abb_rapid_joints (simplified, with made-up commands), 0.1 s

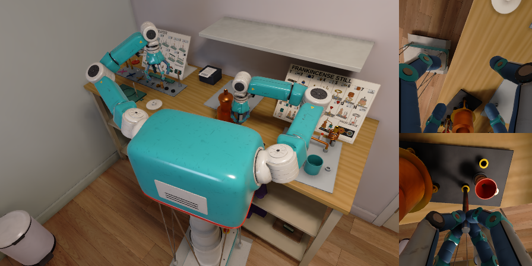R joints 90 34 -68 108 -85 94 70, 371 -47 1021, 0 0 -100, -92 -38 -1, 4, tips 0 -9 123, 9 0 123, 0 9 123, -8 0 123. L joints 80 83 -43 103 -70 115 100, 394 382 1177, 0 0 -100, 57 82 0, 80, tips 0 47 123, 47 0 123, 0 -46 123, -47 0 123. Torso joints 451. Base. Camera -469 -287 1798, 63 35 -70, 41 -91 -8
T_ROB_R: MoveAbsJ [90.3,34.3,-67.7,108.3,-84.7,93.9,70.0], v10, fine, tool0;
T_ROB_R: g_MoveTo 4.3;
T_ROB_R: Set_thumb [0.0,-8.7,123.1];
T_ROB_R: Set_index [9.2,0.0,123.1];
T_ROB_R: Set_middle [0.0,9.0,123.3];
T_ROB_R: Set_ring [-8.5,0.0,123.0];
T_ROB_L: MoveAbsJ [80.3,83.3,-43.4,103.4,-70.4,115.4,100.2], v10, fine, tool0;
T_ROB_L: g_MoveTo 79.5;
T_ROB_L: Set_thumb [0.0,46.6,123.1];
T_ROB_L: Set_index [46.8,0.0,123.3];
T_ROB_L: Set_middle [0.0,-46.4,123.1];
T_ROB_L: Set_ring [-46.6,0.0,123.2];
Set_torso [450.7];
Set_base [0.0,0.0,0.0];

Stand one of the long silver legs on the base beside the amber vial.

T_ROB_R: MoveAbsJ [90.2,34.0,-68.0,107.9,-84.8,93.8,70.1], v20, fine, tool0;
T_ROB_R: g_MoveTo 0.0;
T_ROB_R: Set_thumb [0.0,0.1,118.4];
T_ROB_R: Set_index [-3.6,0.0,115.4];
T_ROB_R: Set_middle [0.0,-4.7,115.6];
T_ROB_R: Set_ring [4.6,0.0,115.5];
T_ROB_L: g_MoveTo 80.0;
T_ROB_L: Set_thumb [0.0,46.7,123.1];
T_ROB_L: Set_index [47.1,0.0,123.3];
T_ROB_L: Set_middle [0.0,-46.7,123.1];
T_ROB_L: Set_ring [-46.3,0.0,123.2];
